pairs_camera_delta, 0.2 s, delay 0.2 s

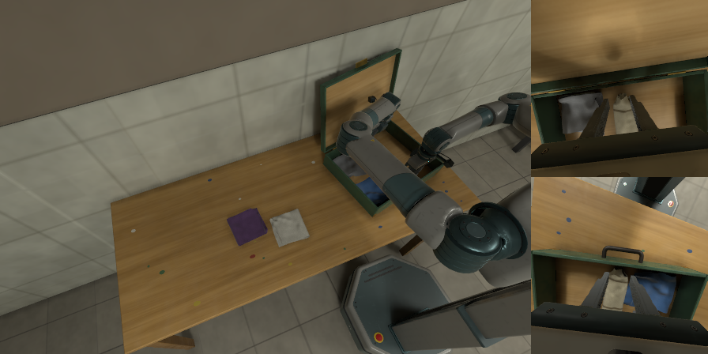R 631 3 1237, 3 54 84, -85 46 -26, 48. L 489 -185 1365, -4 44 90, 85 -46 26, 48. Base. Camera 1168, -4 -54 -84

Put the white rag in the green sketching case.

R: position x=-2 y=-26 z=-53 rotation rx=+0.2 ry=+0.4 rz=-0.2 | L: position x=-3 y=-28 z=-52 rotation rx=-1.5 ry=+0.8 rz=-0.3 | base forward=+0 left=+0 turn_left=+0.0
